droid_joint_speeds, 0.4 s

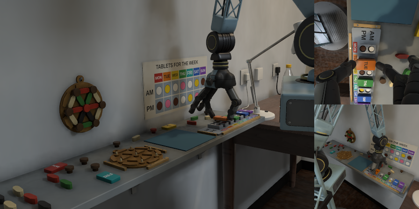R joints 39 26 -1 136 2 18 -23, 396 -278 57, 0 0 -100, 95 -32 0, 55, tips 0 -42 176, 30 115 164, 0 36 178, -30 116 164. Torso joints 489. Camera 169 947 340, 37 -91 -19, -93 -37 -4

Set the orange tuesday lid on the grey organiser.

[-0.02, 0.06, -0.01, 0.00, 0.01, -0.06, 0.03, 0.74, 0.000, 0.000, 0.000, 0.000, 0.000, 0.000, 0.000, 0.000, 0.000, 0.000, 0.000, 0.000, 0.000]
